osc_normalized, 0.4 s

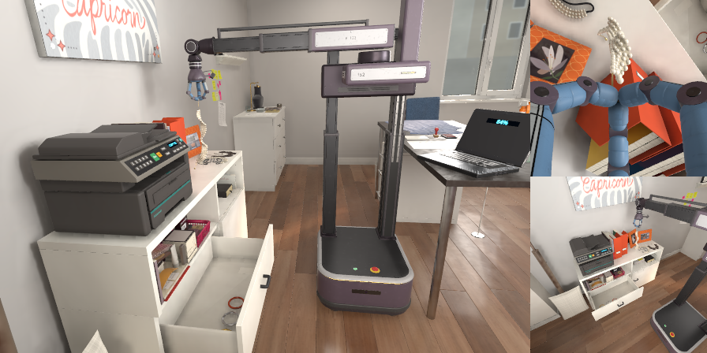R 112 -838 811, 0 0 -100, 96 28 0, 3, tips 0 -9 133, 8 4 133, -9 5 133. Camera 1621 -246 920, -93 -17 -31, -16 99 -4

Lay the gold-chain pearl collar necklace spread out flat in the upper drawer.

[0.000, 0.000, 0.101, 0.000, 0.000, 0.000, 1.00, 0.000, 0.000, 0.000, 0.000, 0.000, 0.000, 0.000, 0.000, 0.000]
